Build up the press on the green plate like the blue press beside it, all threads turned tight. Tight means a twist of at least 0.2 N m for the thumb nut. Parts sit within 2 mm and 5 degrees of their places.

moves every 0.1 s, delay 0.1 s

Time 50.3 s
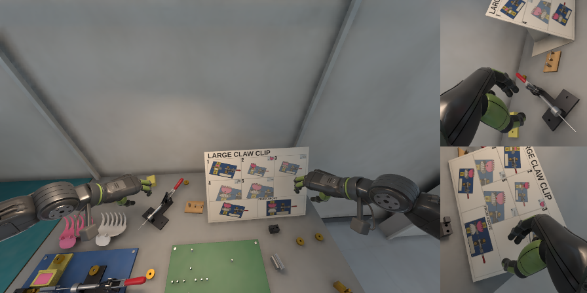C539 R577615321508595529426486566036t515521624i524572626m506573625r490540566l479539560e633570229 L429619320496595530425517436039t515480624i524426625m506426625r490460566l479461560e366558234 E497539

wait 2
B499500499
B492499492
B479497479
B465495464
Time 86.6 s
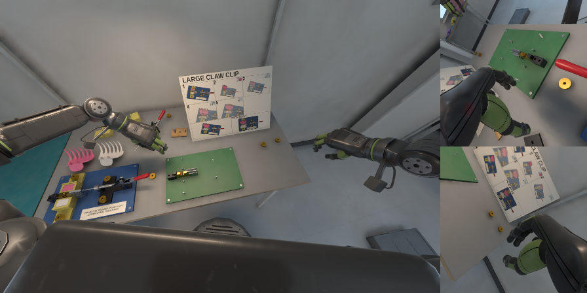C556 R590607313511596527435486575024t515528625i524566625m506566625r490540566l479539559e634545218 L429626331499598518401496517078t515500624i524407626m507406625r490460566l479461560e373558268 E505556

L444497527507457498500
L445499527505458497500
L445502528502458497500
L446505528500458498500
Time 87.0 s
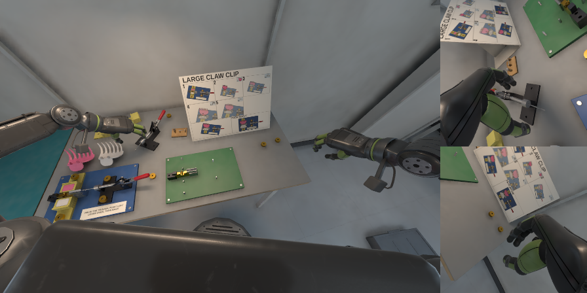C556 R590607313511596527435486575024t515528625i524566625m506566625r490540566l479539559e634545218 L404626343488597522411500454078t515500624i524407626m507406625r490460566l479461560e369554256 E505556

L446507529499458499500
L446508529498457499500
L445507529499457501500e506505521
L446507529499457503500e509505526
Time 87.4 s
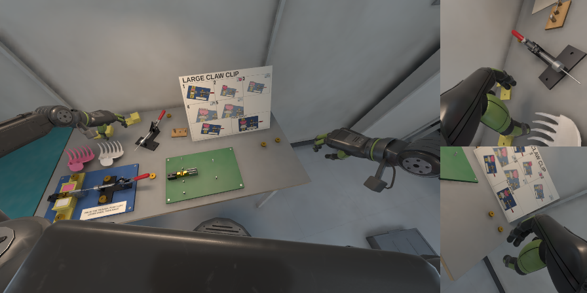C556 R590607313511596527435486575024t515528625i524566625m506566625r490540566l479539559e634545218 L379629355481598509456500410078t515500624i524407626m507406625r490460566l479461560e370555258 E505556

L447506529500458504500
L451506527501461506500
L464504521501471506500
L479502513501482504500
